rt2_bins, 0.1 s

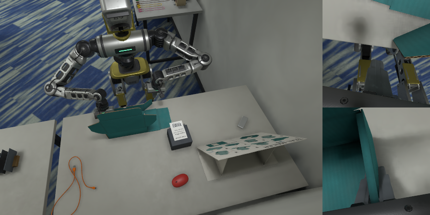R 408 -198 25, 50 -3 -86, -4 -100 2, 9. L 255 127 30, -11 -14 -98, -5 -99 14, 0. Base. Camera 943 13 979, -52 12 -84, 24 97 0

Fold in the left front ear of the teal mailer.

0 128 128 128 128 128 128 239 128 115 128 127 128 129 254 128 128 128
